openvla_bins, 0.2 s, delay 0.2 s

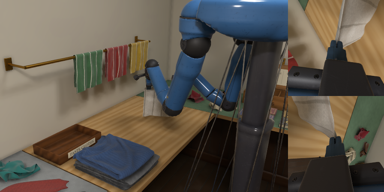R 209 -56 1728, -6 51 86, -4 -86 51, 2. L 30 -56 1714, -7 51 86, 5 86 -51, 2. Base. Camera 769, 2 -94 -33

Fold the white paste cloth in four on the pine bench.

128 128 128 128 128 128 0 128 128 128 128 128 128 0 95 143 104
